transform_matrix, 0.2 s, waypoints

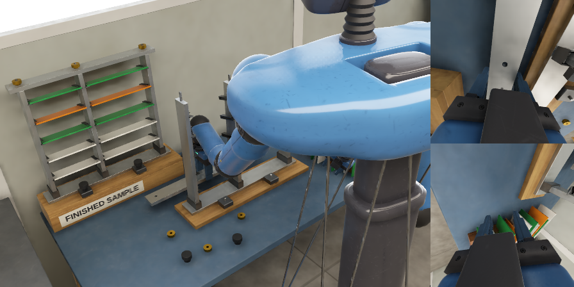R 417 -234 82, 58 -3 -81, 68 56 47, 46. L 645 209 48, 0 0 -100, -97 -25 0, 56. Base. Camera -755 605 1074, 81 -26 -52, -35 -93 -7
right matrix: -0.442 0.685 0.580 0.417 0.828 0.560 -0.029 -0.234 -0.344 0.467 -0.814 0.082; gripper: 0.046
left matrix: 0.250 -0.968 0.001 0.645 -0.968 -0.250 0.002 0.209 -0.002 -0.001 -1.000 0.048; gripper: 0.056
base: 0.000 0.000 0.000

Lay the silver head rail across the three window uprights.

right matrix: -0.442 0.684 0.580 0.417 0.828 0.559 -0.029 -0.234 -0.345 0.468 -0.814 0.082
left matrix: 0.272 -0.962 0.025 0.658 -0.962 -0.273 -0.024 0.202 0.030 -0.018 -0.999 0.099; gripper: 0.046
